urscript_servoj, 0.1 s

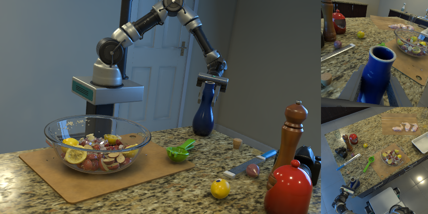R joints -69 44 -24 103 -54 68 133, 489 190 154, 56 -72 -40, -77 -63 7, 44. Torso joints 265. Camera 1495 -885 513, -74 62 -27, 61 78 12
servoj([-1.2013, 0.7608, -0.4117, 1.7911, -0.9382, 1.1795, 2.3234])
rq_move(167)
set_torso([0.265])

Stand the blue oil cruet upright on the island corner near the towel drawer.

servoj([-1.1782, 0.7334, -0.4077, 1.8032, -0.9304, 1.1444, 2.3067])
rq_move(186)
